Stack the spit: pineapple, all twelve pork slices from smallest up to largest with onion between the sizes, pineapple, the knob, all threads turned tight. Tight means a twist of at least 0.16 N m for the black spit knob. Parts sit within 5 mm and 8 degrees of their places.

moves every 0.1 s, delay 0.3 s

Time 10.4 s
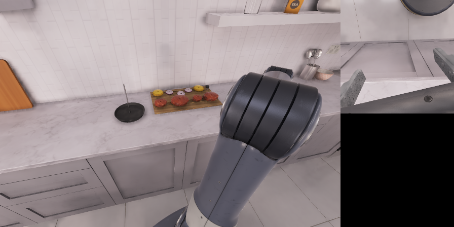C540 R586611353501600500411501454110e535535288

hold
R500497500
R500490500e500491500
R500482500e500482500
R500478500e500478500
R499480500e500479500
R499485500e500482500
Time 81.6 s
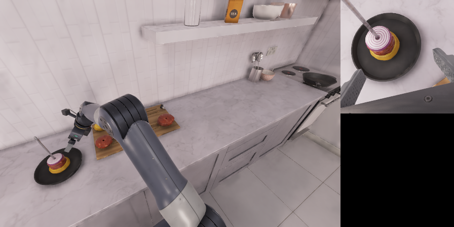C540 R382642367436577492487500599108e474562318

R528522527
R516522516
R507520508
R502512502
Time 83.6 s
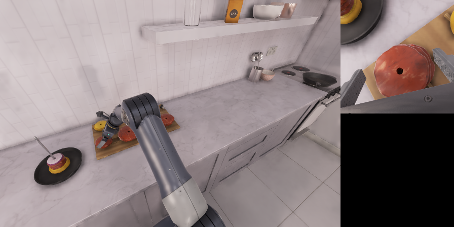C540 R403661385436576492487500599108e482570333

R501501500
R501500500
R501499499500500500473
R501499499
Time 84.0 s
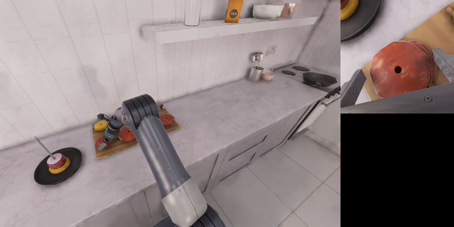C540 R403665384436576492487500599108e481572334

hold
hold
hold
hold
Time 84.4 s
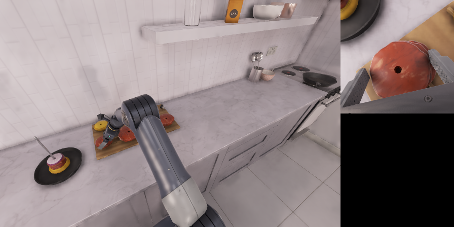C540 R403665384436576492487500599092e481572334

hold
hold
hold
hold
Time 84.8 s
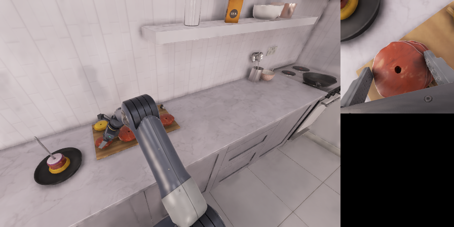C540 R403665385436576492487500599082e481572334

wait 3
R502496499
R502492499
R501486500
R501481500
R501481499
R501485500
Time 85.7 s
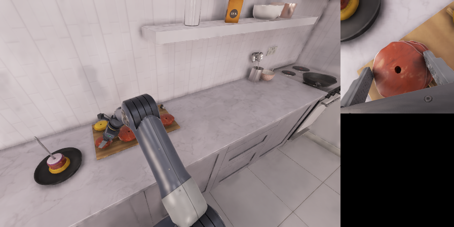C540 R403664384436576492487500599082e481571333

R501492500
hold
R501498499
hold
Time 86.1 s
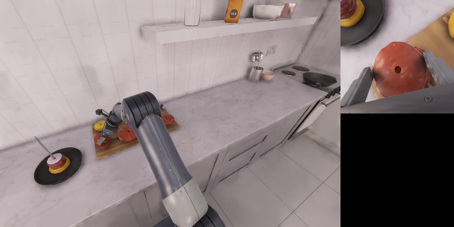C540 R403657385436577492487500599082e483568331

R501497499
R499488499
R497476497
R492462494
R487453490
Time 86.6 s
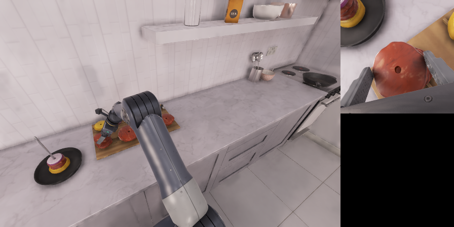C540 R403656384436577492487500599082e483567331

R481449485
R476451482
R470452479
R467455477500500500500
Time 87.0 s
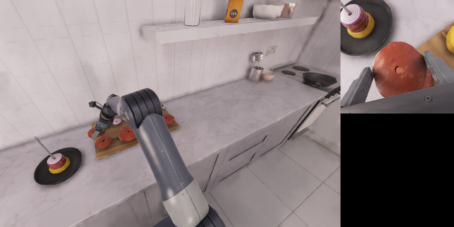C540 R399641382436577492487500599082e484562326

R464462474
R460466471
R457475469
R457485469
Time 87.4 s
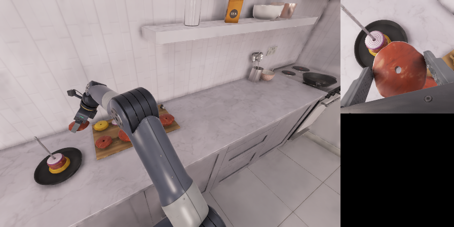C540 R387621373436577492487500599082e481558319

R460496471
R467504475
R475508481
R484509487
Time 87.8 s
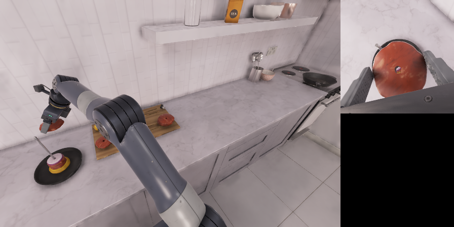C540 R368610360437577492488500599082e472561314

R493505494
hold
R502498499
hold
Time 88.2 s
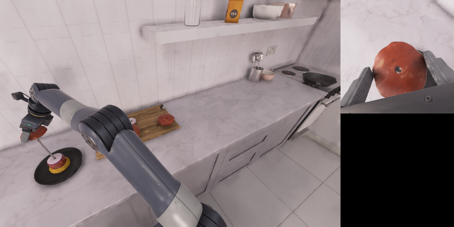C540 R356613351436577492487500599082e465567311

hold
R502501499
R502504499
R501505499
